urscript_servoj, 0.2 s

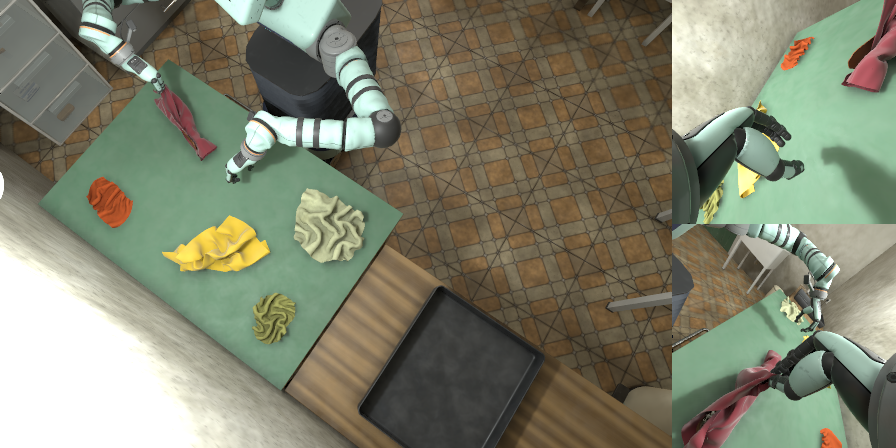R joints 94 72 -33 108 145 -92 3, 532 -128 143, 2 13 -99, 6 99 13, 0, tips 13 28 103, 18 37 104, 4 34 103. L joints 122 87 -78 120 104 -73 64, 591 191 90, 0 0 -100, -93 37 0, 32, tips 13 -17 104, 18 -61 105, 4 -61 105. Torso joints 39. Base. Camera 797 667 1245, -20 -15 -97, -57 82 -1
servoj([1.6335, 1.2550, -0.5680, 1.8840, 2.5247, -1.6046, 0.0526]) # right
rq_move(255) # right
set_thumb([0.013, 0.028, 0.103]) # right
set_index([0.018, 0.037, 0.104]) # right
set_middle([0.004, 0.034, 0.103]) # right
servoj([2.1234, 1.5267, -1.3699, 2.0874, 1.8136, -1.2701, 1.1199]) # left
rq_move(155) # left
set_thumb([0.013, -0.017, 0.104]) # left
set_index([0.018, -0.061, 0.105]) # left
set_middle([0.004, -0.061, 0.105]) # left
set_torso([0.039])
set_base([0.000, 0.000, 0.0000])

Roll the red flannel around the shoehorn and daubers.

servoj([1.6227, 1.2881, -0.5500, 1.9333, 2.5375, -1.5824, 0.0782]) # right
set_thumb([0.017, 0.058, 0.088]) # right
set_index([0.014, 0.017, 0.091]) # right
set_middle([0.004, 0.027, 0.098]) # right
rq_move(154) # left
